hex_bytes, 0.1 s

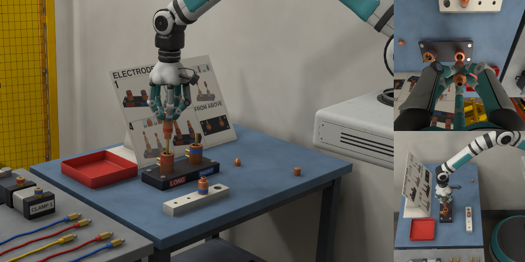R -59 519 1697, 0 100 0, -98 0 19, 20, tips 0 -18 145, 17 -5 145, 11 14 146, -10 15 146, -16 -5 146. Camera 714, 1 31 95, 100 -3 0

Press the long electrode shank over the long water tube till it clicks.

8017FB895800800800F7F800800800800800800800800800800800800800800800
